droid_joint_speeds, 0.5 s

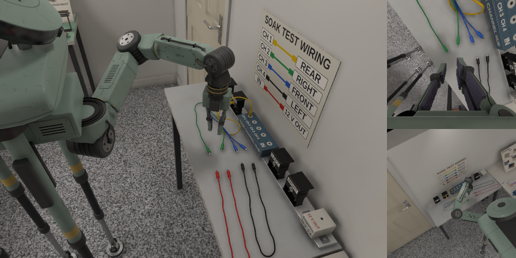R joints -64 111 71 115 -117 -97 63, 626 2 149, 1 0 -100, 87 -49 0, 22. Torso joints 575. Base. Camera 375 -657 756, 19 73 -66, 97 -26 -1

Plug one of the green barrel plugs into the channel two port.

[0.02, -0.14, 0.27, -0.13, 0.25, 0.11, 0.20, 0.81, -0.001, 0.000, 0.000, 0.000]
